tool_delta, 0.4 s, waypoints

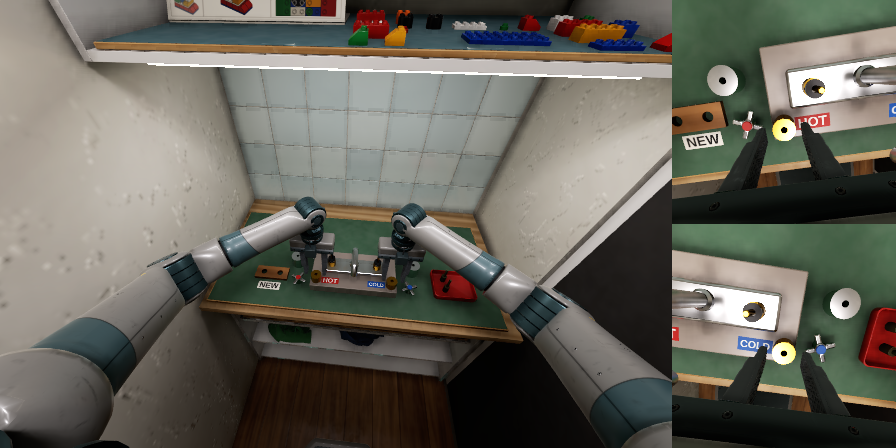R 188 720 484, 0 100 0, 99 0 -11, 50. L -70 721 512, 0 100 0, 99 0 -11, 50. Base. Camera 821, 0 70 71, 100 0 0

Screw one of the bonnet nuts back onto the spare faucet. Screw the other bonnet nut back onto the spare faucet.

R500500537 L500500536 B500500500
